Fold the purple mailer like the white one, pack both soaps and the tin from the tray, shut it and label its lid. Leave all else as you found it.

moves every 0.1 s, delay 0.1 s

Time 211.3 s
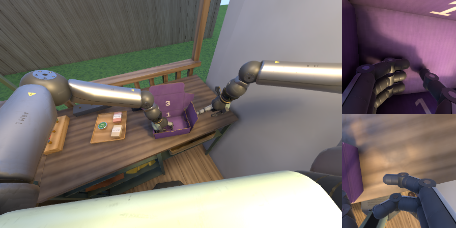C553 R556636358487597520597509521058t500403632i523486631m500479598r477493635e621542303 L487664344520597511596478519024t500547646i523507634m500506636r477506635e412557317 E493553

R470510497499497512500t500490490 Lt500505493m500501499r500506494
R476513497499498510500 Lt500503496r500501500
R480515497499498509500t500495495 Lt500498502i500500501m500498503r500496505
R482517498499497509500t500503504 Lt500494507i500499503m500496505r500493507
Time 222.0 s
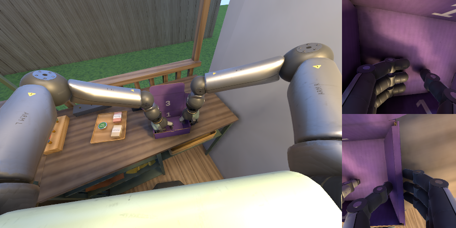C553 R523652352497599514598500520016t500480647i523514647m500514646r477514647e587546329 L487664344520597511596478519022t500547646i523507635m500507634r477506635e412557317 E493553

R498511500t500496499i500504499m500504500r500504499
R498510499t500494498i500508499m500509500r500508499
R498510499t500491498i500513499m500514500r500513499
R499510500t500489498i500515499m500516500r500516499
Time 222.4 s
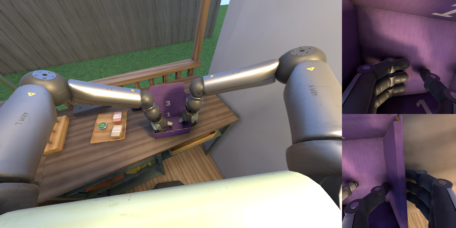C553 R522656351497599514598500520025t500476646i523519646m500519646r477519646e586548329 L487664344520597511596478519022t500547646i523507635m500507634r477506635e412557317 E493553

R500510500t500490498i500508500m500508500r500509500e497498501
R500509500i500502501m500501501r500503501
Rm500498500r500498501
R500503501t500499500m500498500
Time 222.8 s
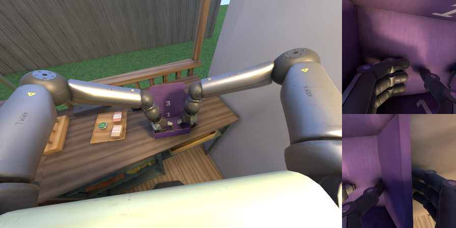C553 R521659351497599514598500520048t500465644i523531646m500531646r477531646e585549330 L487664344520597511596478519022t500547646i523507635m500507634r477506635e412557317 E493553

Rt500502500
Rt500503501
Rt500504501
R501501500t500498501i500497500m500498500r500498500
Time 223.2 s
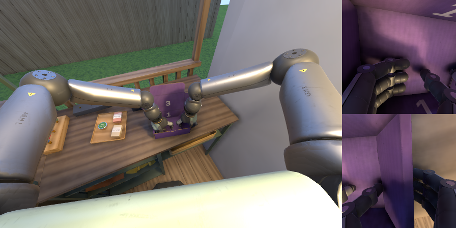C553 R521659351497599514598500520047t500464644i523529647m500530647r477529647e584550330 L487664344520597511596478519022t500547646i523507635m500507634r477506635e412557317 E493553

R502501500i500495500m500495500r500495500
R503502501i500495500
R504502501t500499500i500495500m500495500r500495500
Ri500495500m500495500r500495500
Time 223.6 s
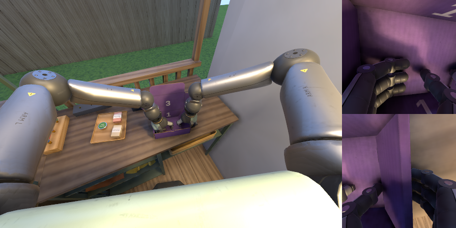C553 R522659351497599514598500520045t500463645i523525647m500526647r477525647e585550330 L487664344520597511596478519022t500547646i523507635m500507634r477506635e412557317 E493553

R503502501i500495500m500495500r500495500
R504502501i500495500m500495500r500495500
R504501501i500495500m500495500r500495500
R503501500t500501500i500495500m500495500r500495500
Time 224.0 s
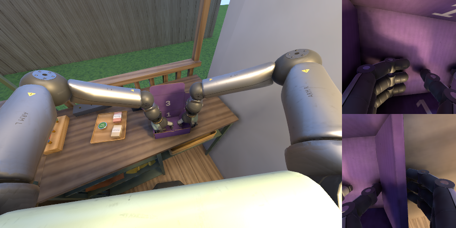C553 R523660351497599514598500520041t500461645i523520647m500521647r477520647e586550330 L487664344520597511596478519022t500547646i523507635m500507634r477506635e412557317 E493553

R502501500t500501500i500495500m500495500r500495500
R502502500i500495500m500495500r500495500
Rt500501500i500495500m500495500r500495500
Ri500495500m500495500r500495500
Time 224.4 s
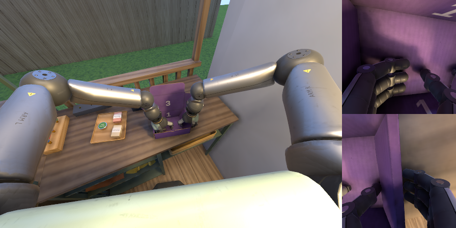C553 R524659352497599514598500520036t500461645i523514647m500515647r477514647e587549329 L487664344520597511596478519022t500547646i523507635m500507634r477506635e412557317 E493553

Ri500494500m500495500r500495500
Ri500499500m500495500r500495500
Ri500498499m500499500r500499500
Rt500515498i500493497m500494497r500494497
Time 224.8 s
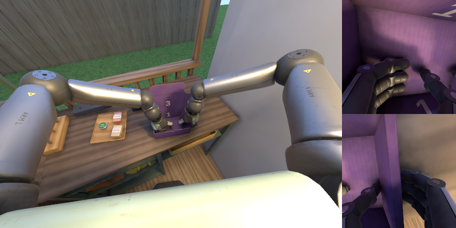C553 R524660352498599514598500520032t500460645i523511647m500510647r477510647e587549329 L487664344520597511596478519022t500547646i523507635m500507634r477506635e412557317 E493553

Rt500526493i500487494m500489494r500488494
Rt500532490i500483492m500485493r500484492
Rt500525491i500484492m500485493
R499500500t500526491i500481492m500482493r500482492
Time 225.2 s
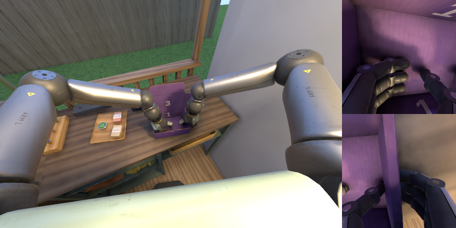C553 R524660352498599514598500520021t500469644i523508646m500508645r477508646e587550329 L487664344520597511596478519022t500547646i523507635m500507634r477506635e411557317 E493553

Rt500523492i500481492m500483493r500482492
R496499499500500501500i500482493m500483493r500483493
Rt500516494i500483493m500484493r500483493
hold
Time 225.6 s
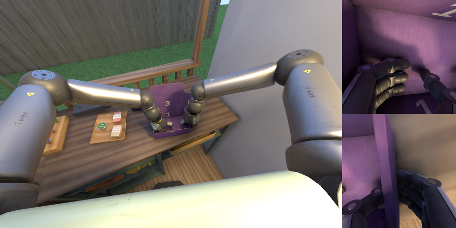C553 R525660352498599514598499519003t500481641i523502645m500502645r477502645e586550329 L486664344520597511596478519021t500546646i523507635m500507634r477505636e411557316 E493553

R494499499i500483492
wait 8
R494500499t500510497i500490495m500491496r500490495
R495500500t500502499i500498499m500498499r500498499
R497501500t500499500i500501500m500501500r500501500
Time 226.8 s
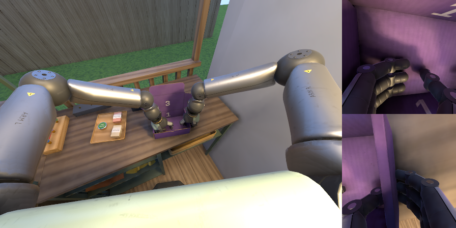C553 R525660352498599514598499519004t500480642i523501646m500502645r477501646e587550329 L486664344520597511596478519021t500546646i523507635m500507634r477505636e411557317 E493553

R497500500
R497495500t500499500i500500499r500500499
R497489500t500499500i500500499m500500499r500500499
R497485500500500502500t500496500i500502499m500502499r500502499
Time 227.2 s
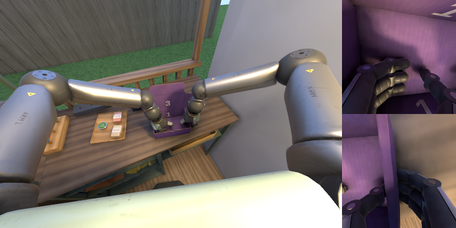C553 R525658352498599514598499519008t500478642i523505647m500505646r477505646e588549329 L487664344520597511596478519022t500546646i523507635m500507634r477505635e412557317 E493553

R497483499499500504500t500494501i500507499m500508499r500507499
R499481499499499506500t500493502i500511499m500513499r500512499
R501480500498498508500t500495502i500515499m500516499r500516499
R503481499498498510500t500498502i500511500m500510501r500511501
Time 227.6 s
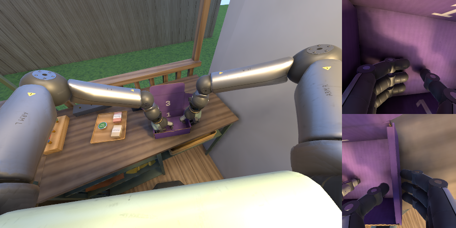C553 R525650351491599513598506520023t500473643i523513646m500514645r477513645e593545326 L487664344520597511596478519022t500547646i523507635m500507634r477506635e412557317 E493553

R504482500498499510500i500505501m500504501r500505501
R503490499t500501501r500500501
Rt500502501
Rt500503500
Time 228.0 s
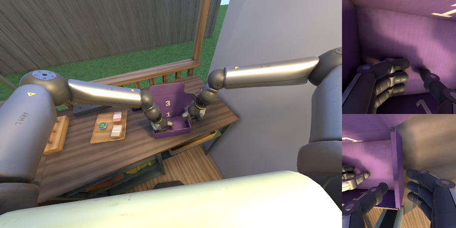C553 R525644351481598510596517521031t500472645i523521646m500521646r477521646e602544321 L486664344520597511596478519022t500546646i523507635m500507634r477505636e411557317 E493553

Rt500503500
Rt500503500
Rt500492500i500491501m500492501r500492501
Ri500492501m500484494
Ri500491500m500484494r500491501
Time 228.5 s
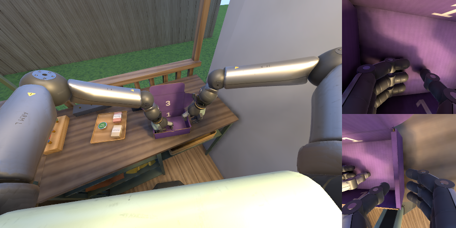C553 R525644351481598510596517521028t500474645i523519647m500520646r477519647e602544321 L487664344520597511596478519022t500547646i523507635m500507634r477505635e412557317 E493553

Ri500493499m500484493r500492499
Ri500495499m500485492
Rm500486491
Rm500486491
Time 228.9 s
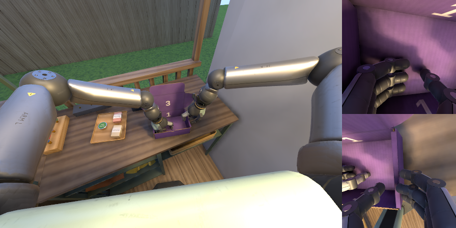C553 R525644351481598510596517521016t500466645i523510647m500500639r477509647e602544321 L487664344520597511596478519022t500547646i523507635m500507634r477505635e412557317 E493553

Rm500487490
Rm500488489
Rm500492491
Rm500495492
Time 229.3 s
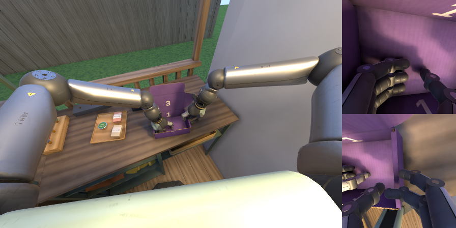C553 R525644351481598510596517521000t500466645i523508646m500484627r477508646e602544321 L487664344520597511596478519022t500547646i523507635m500507634r477506635e412557317 E493553

Rm500497494
Rm500498494
Rm500498494
R500503500500500499500m500499494
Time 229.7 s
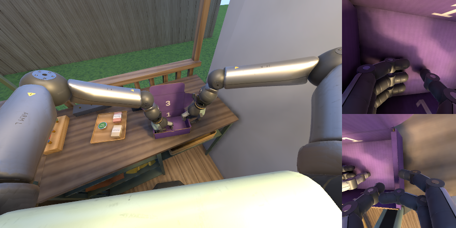C553 R525644351481598510596517521000t500466645i523508646m500479618r477508646e602544321 L487664344520597511596478519022t500547646i523507635m500507634r477506635e412557317 E493553

R499506500501500497500m500499494
R498508500501501495500m500500495
R498509500501501493500m500500495
R498510500501501493500m500500495
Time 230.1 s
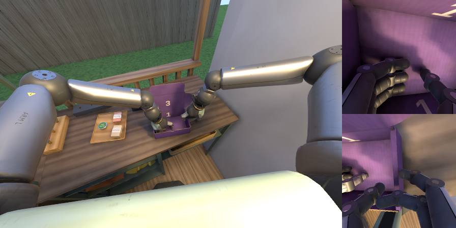C553 R525646351485598511597513521000t500466645i523508646m500477611r477508646e599544323 L487664344520597511596478519022t500547646i523507635m500507634r477505635e411557317 E493553

R498510500501501494500m500500494
R498510500501501494500i500499500m500500494
R499508499501500495500i500498500m500500494r500499500
R499505499m500501495r500498500
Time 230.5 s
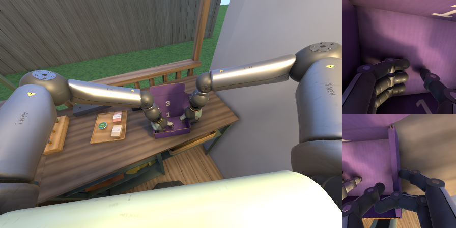C553 R525649351495599513598503520000t500466645i523509647m500477604r477509647e591544327 L487664344520597511596478519022t500546646i523507635m500507634r477505635e412557317 E493553

Ri500497500m500501495
R500502500i500496499r500497500
hold
Rt500511500i500501500r500501500
Rt500519499
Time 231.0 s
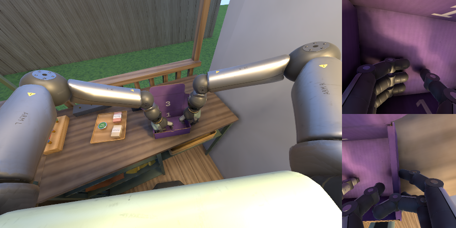C553 R525650351497599514598500520000t500466645i523508647m500478597r477508647e590544328 L487664344520597511596478519022t500547646i523507635m500507634r477505635e411557317 E493553

Rt500528491
Rt500528489i500492495r500492495
Rt500526488i500491495r500491495
Rt500524487
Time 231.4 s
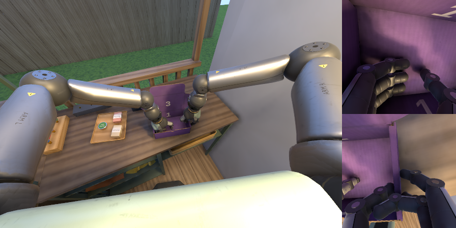C553 R524650351497599513598501520000t500486641i523510647m500478597r477510647e590545328 L487664344520597511596478519022t500547646i523507635m500507634r477506635e412557317 E493553

Rt500524486
Ri500489495r500489495
Rt500521486i500488495
hold
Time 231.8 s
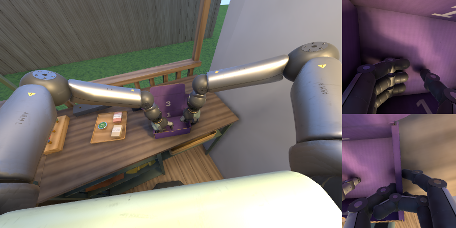C553 R524650351497599514598500520000t500490641i523512647m500478597r477511647e589545328 L487664344520597511596478519022t500547646i523507635m500507634r477506635e412557317 E493553

hold
R502503501501501498500
R502505501501501497500
R502507500500501497500e491495503
R503509500500501497500
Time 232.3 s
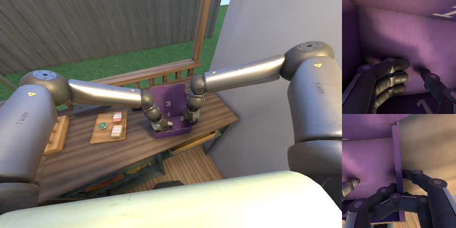C553 R524651351500599515598497519000t500491640i523512647m500478597r477512646e587545329 L487664344520597511596478519022t500547647i523507635m500507634r477506635e412557317 E493553

R503509500500500498500
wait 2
R504509500
R504510500
R504511500
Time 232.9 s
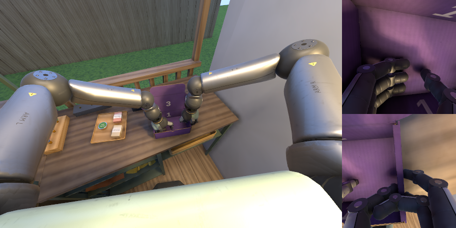C553 R524651352502599515598495519000t500492639i523513647m500478597r477513646e584544330 L487664345520597511596478519023t500548647i523507635m500507634r477506635e412557317 E493553

R504512500
hold
hold
R505512500
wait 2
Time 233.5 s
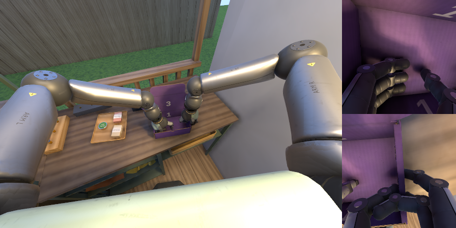C553 R523652352502599516598495519000t500493638i523514647m500478597r477514647e584544331 L487664345520597511596478519023t500548647i523507635m500507634r477506635e412557318 E493553

Rt500501498i500501499r500499500
Rt500487501
Rt500485501r500499500
R504509500t500485500i500500499m500501504
Rt500493500m500502509
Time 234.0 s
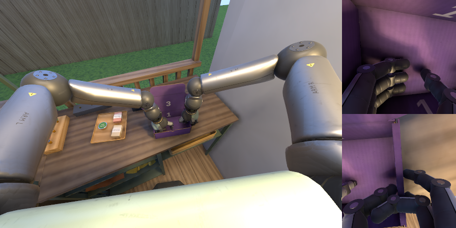C553 R524653352502599515598495519000t500486638i523515646m500477592r477514647e584545330 L487664344520597511596478519023t500548647i523507635m500507634r477506635e412557317 E493553

Rt500503500i500500501m500505511
Rt500507500m500506512
Rt500508500m500506512
Rm500506512
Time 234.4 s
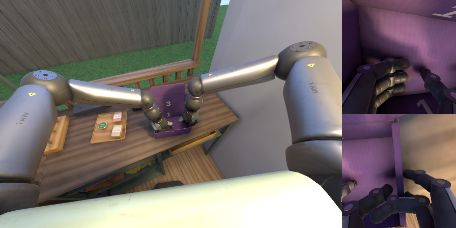C553 R524653352502599515598495519000t500482638i523515647m500477594r477514647e584545330 L487664344520597511596478519023t500548646i523507635m500507634r477506635e412557317 E493553

Rm500506512
Rr500498499
Rm500506512
Rr500497498
R504510500r500496498
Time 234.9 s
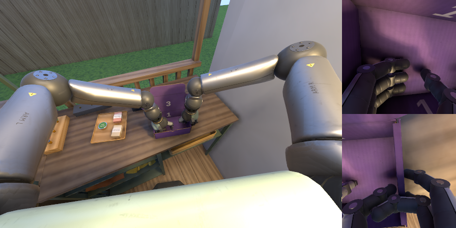C553 R524653352502599515598495519000t500487638i523515647m500477595r477514647e584545330 L487664345520597511596478519023t500548647i523507635m500507634r477506635e412557317 E493553

R504512500
R504513500
R504514500
R504515500m500502504r500500501
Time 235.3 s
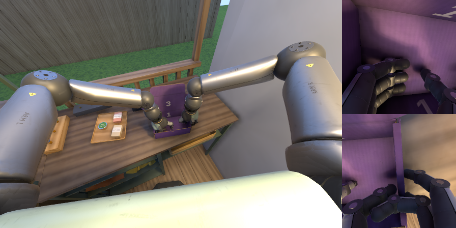C553 R524653352502599515598495519000t500487638i523515647m500477594r477514646e584545331 L487665345520597511596478519023t500548647i523507635m500507634r477506635e412557318 E493553

Rm500502506
Rm500503509r500500502
Rt500501500m500505512r500500501
Rt500502499r500500499
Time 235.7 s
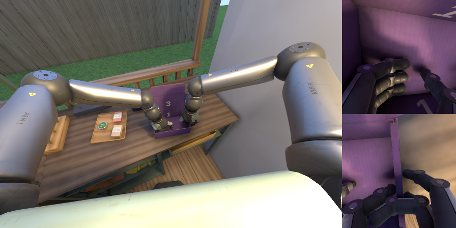C553 R524654352502599515598495519000t500487638i523515647m500476590r477514647e584546331 L487664345520597511596478519023t500548647i523507635m500507634r477506635e412557318 E493553

R503514499t500503499
R503515499t500504498r500500499
Rt500505498m500506512
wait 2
Rt500480503m500502509
Rt500478504m500503509
Rt500477504m500504511
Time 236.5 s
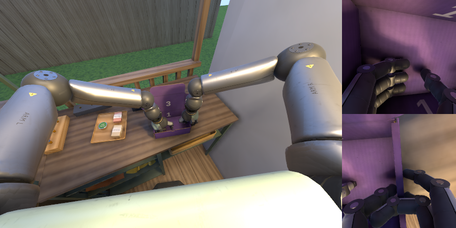C553 R524654352501599515598496519000t500487638i523515647m500478589r477514647e584546331 L487664345520597511596478519023t500548647i523507635m500507634r477506635e412557318 E493553

Rt500483501m500505512
Rt500493500m500505512
Rt500499499
hold
